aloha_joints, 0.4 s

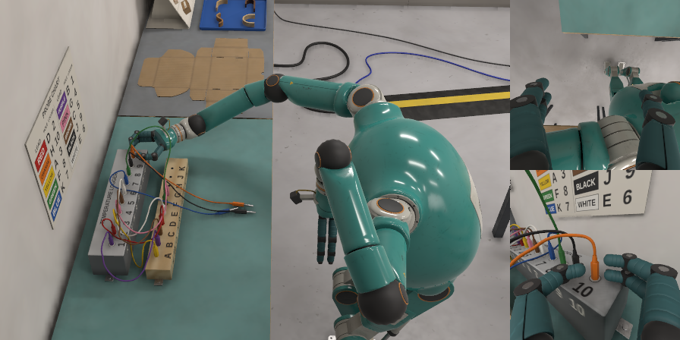R joints 87 55 -88 52 -123 -35 -55, 793 -227 114, 80 60 1, 60 -80 2, 23, tips 0 -21 129, 12 19 131, -12 19 131. L joints 120 107 -37 132 -33 115 -18, 224 291 350, 0 -1 -100, 0 -100 1, 126, tips 0 75 145, 12 -74 147, -12 -74 147. Torso joints 414. Base. Camera 344 1255 1449, 3 -73 -69, -100 -4 0
[2.086, 1.867, -0.652, 2.309, -0.580, 2.005, -0.315, 1.00, 0.000, 0.075, 0.145, 0.012, -0.074, 0.147, -0.012, -0.074, 0.147, 1.516, 0.964, -1.529, 0.911, -2.143, -0.608, -0.962, 0.18, 0.000, -0.021, 0.129, 0.012, 0.019, 0.131, -0.012, 0.019, 0.131, 0.414, 0.000, 0.000, 0.000]

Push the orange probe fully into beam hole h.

[2.085, 1.869, -0.652, 2.310, -0.580, 2.004, -0.317, 1.00, 0.000, 0.075, 0.145, 0.012, -0.074, 0.147, -0.012, -0.074, 0.147, 1.502, 1.229, -1.477, 1.278, -2.086, -0.457, -1.063, 0.18, 0.000, -0.021, 0.129, 0.012, 0.019, 0.131, -0.012, 0.019, 0.131, 0.414, 0.000, 0.000, 0.000]
